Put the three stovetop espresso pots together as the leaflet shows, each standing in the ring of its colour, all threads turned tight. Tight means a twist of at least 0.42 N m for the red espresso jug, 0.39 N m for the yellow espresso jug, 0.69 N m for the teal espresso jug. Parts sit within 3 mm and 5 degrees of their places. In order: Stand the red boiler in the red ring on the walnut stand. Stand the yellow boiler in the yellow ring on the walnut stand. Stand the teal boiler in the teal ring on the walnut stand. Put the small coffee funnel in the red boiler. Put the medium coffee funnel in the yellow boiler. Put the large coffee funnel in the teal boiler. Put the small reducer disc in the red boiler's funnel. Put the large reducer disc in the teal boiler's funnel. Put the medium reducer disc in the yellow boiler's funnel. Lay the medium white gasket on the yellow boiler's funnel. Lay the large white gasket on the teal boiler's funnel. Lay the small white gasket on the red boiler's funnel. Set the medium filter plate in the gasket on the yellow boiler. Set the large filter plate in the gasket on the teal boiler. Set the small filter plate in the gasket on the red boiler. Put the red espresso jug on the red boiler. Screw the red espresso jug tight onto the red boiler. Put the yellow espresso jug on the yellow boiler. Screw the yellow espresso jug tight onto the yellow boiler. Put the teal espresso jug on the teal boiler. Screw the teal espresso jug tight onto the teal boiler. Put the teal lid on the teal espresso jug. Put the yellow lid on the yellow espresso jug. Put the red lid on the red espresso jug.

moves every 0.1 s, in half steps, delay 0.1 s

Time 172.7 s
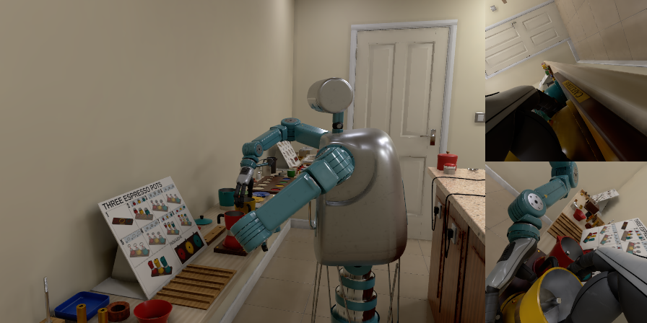C509 R504599628499600500457500410076t516503624i524593625m506593625e557533704 L505625627424534556441500419084t515501624i524399626m506407625e507590514

Rt500534496i499482500m501482498 Lt501475500i500510502m500510499
Rt500537495i499480500m501481497 Lt502461496i499518503m500518498
R501504502500492500500t500538495m500480497 Lt502459495i499517503m500521498
R501504502500478500500t500537495m500481497 Lt502459493i499516502m500523496
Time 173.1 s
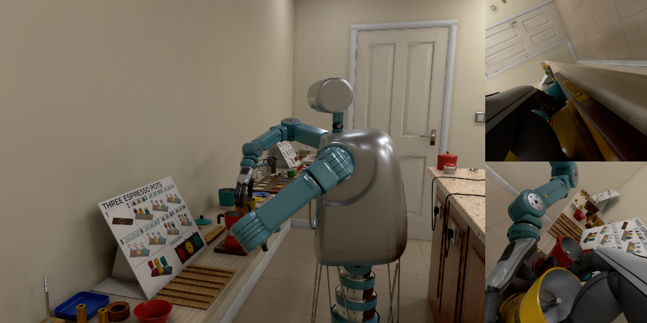C509 R504599628499600500457500410075t515503624i524593625m506592625e557533704 L505625627424533556441499419077t515497625i524403627m506407625e507590514

R499504503502452499500t499536496i499481500m500482498e483546494 Li499517502
R499504503502420499500t497534496i499481500
R501504502502396499500t491532496i500481500m502484498
R504504501502384499500t484529497i502483501m503486499
